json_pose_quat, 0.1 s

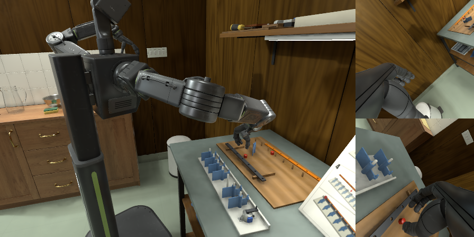R 421 -413 897, 24 -3 -97, 15 99 0, 26, tips 13 20 104, 20 58 105, 5 59 105, -9 34 55, -18 33 50. L 291 359 1231, 0 0 -100, -90 43 0, 81, tips 13 10 103, 18 -89 104, 3 -90 105, -11 -90 102, -24 -88 86. Camera -208 -868 1310, 52 77 -36, 82 -58 -4
{"right": {"position": [0.421, -0.413, 0.897], "rotation": [0.124, 0.076, 0.989, -0.008], "gripper": 0.026, "thumb": [0.013, 0.020, 0.104], "index": [0.020, 0.058, 0.105], "middle": [0.005, 0.059, 0.105], "ring": [-0.009, 0.034, 0.055], "little": [-0.018, 0.033, 0.050]}, "left": {"position": [0.291, 0.359, 1.231], "rotation": [0.002, 0.535, -0.845, 0.001], "gripper": 0.081, "thumb": [0.013, 0.010, 0.103], "index": [0.018, -0.089, 0.104], "middle": [0.003, -0.090, 0.105], "ring": [-0.011, -0.090, 0.102], "little": [-0.024, -0.088, 0.086]}}

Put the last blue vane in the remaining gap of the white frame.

{"right": {"position": [0.484, -0.402, 0.897], "rotation": [0.130, -0.037, 0.991, 0.005], "middle": [0.005, 0.058, 0.105], "little": [-0.017, 0.033, 0.050]}, "left": {"position": [0.292, 0.359, 1.231], "rotation": [0.003, 0.535, -0.845, 0.001]}}
